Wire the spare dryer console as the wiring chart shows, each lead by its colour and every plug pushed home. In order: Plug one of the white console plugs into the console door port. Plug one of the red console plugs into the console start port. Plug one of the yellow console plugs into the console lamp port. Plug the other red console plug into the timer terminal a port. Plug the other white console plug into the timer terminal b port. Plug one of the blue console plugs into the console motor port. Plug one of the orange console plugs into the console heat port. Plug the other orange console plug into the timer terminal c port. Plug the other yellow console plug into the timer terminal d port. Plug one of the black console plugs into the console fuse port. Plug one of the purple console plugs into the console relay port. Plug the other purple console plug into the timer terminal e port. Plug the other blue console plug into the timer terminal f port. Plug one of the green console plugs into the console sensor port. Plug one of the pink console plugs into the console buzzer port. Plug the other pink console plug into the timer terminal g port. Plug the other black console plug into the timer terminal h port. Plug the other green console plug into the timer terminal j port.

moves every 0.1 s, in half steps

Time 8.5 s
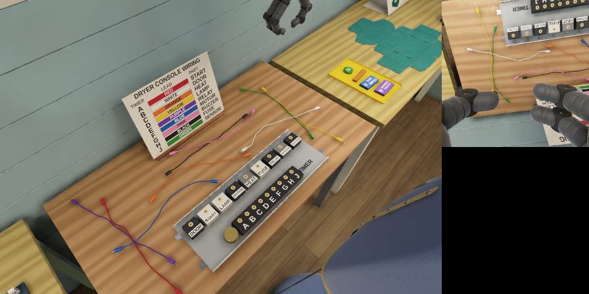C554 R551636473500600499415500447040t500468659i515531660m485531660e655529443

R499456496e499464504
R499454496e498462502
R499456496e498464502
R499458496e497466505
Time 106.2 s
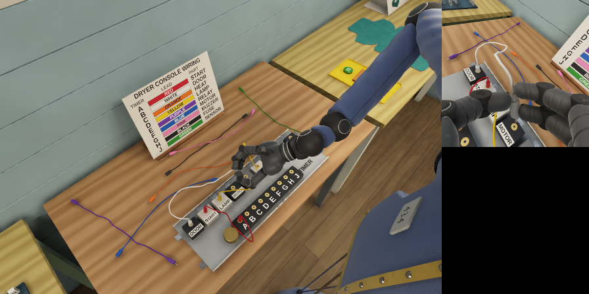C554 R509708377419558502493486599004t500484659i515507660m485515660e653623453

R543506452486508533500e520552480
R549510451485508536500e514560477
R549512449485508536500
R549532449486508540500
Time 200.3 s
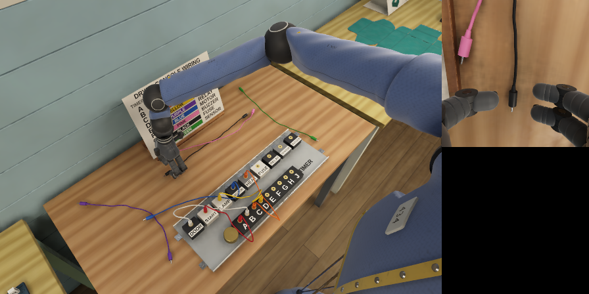C554 R443753409497600493570498429040t500468659i515530660m485531660e544629441

R502504498502500502500
hold
hold
hold
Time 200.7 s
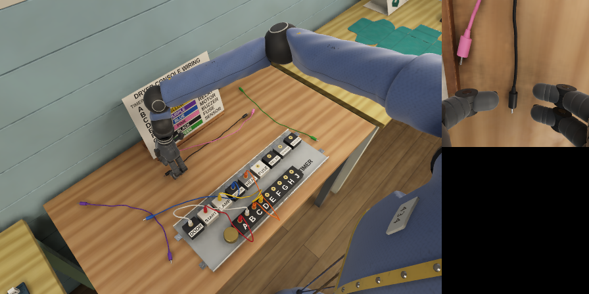C554 R443753409496600494570498429040t500468659i515530660m485531660e544630441

R500498498t500501500i500499500m500499500
R500500498t500505500i500495500m500495500
R500504498498502500500
R500508498t500504500i500495500m500495500
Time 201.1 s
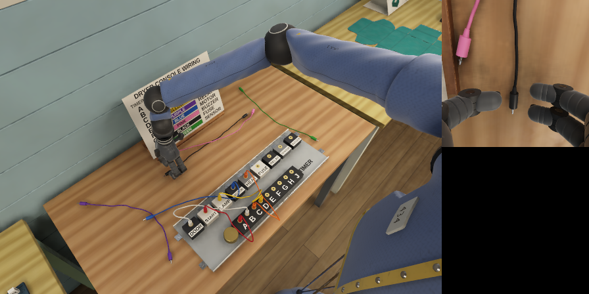C554 R443754409496600493570498428032t500472659i515526660m485527660e544630441

R500512498t500503500i500495500m500495500
R499514496i500495500m500495500
R500516498t500503500i500495500m500495500
R502512498t500503500i500495500m500495500
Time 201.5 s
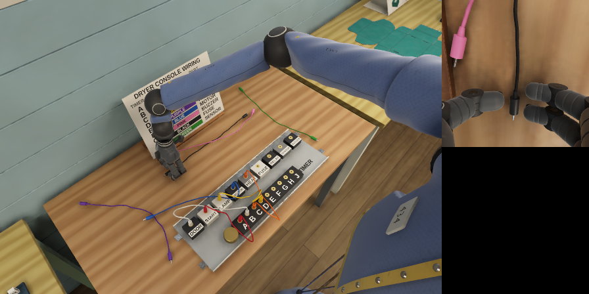C554 R443758409496600493570498428023t500475659i515520660m485521660e544632440

R502508498t500504500i500495500m500495500
R502502498t500504500i500495500m500495500
Rt500504500i500495500m500495500
Rt500504500i500495500m500495500
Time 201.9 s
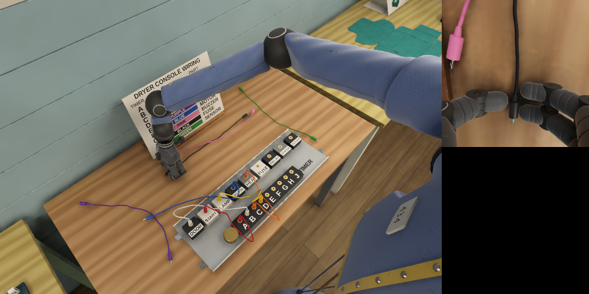C554 R443759409496600493570498428012t500480659i515514660m485515660e544633440

Rt500505499i500495500m500495500
Rt500505499i500495500m500495500
R500498498t500501500i500495500m500499500
Rt500502499i500498499m500498499
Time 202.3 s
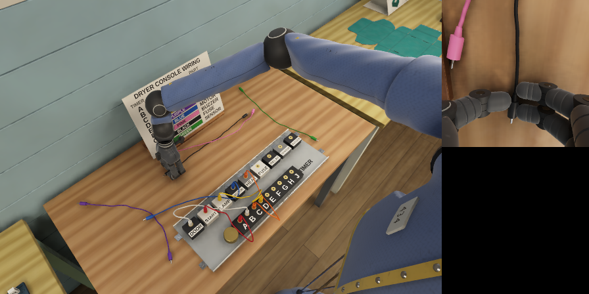C554 R443759409496600493570498428006t500483659i515510661m485512661e544633440

Rt500504498i500497498m500496498
hold
hold
hold
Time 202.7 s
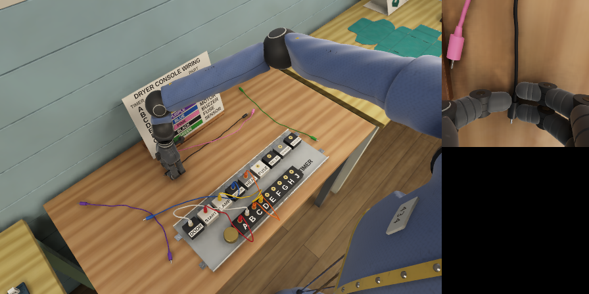C554 R443759409496600493570498428004t500484659i515510660m485512660e544633440

R502480498
R502460498500502500500
R502436498498504500500
R503418495494510499500
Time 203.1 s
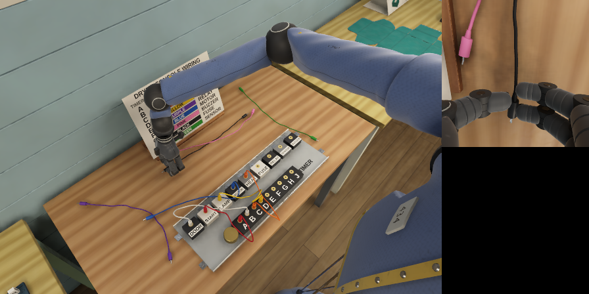C554 R443750409496600492568497427004t500484659i515510660m485512660e545630442

R506396491485522499500
R510382488479534498500e535456530
R514376487473542495500e536426536
R523376485466550493500e547418539
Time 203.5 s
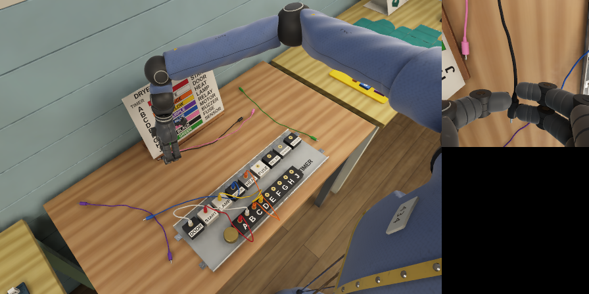C554 R445726407493597478547484413004t500484659i515510660m485512660e552619448

R556394484461554490500e580456543
R591420485458556486500e617498543
R616454490455558481500e639520539
R625478491452560477500e649530531
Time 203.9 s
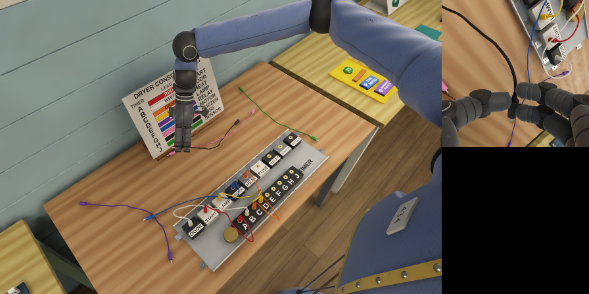C554 R464711404489589455505455411004t500484659i515510660m485512660e576614458

R622488489451558471500e643532520
R616488490448556468500e633528512
R611486494448552464500e626520505
R612484498449548461500e619512502
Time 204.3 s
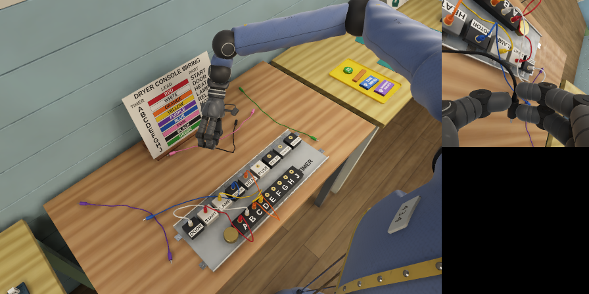C554 R488708402485572432459433438004t500484659i515510660m485512660e605619461

R608482500448544457500
R607482505448542454500
R608482511447538452500
R609484512447534450500
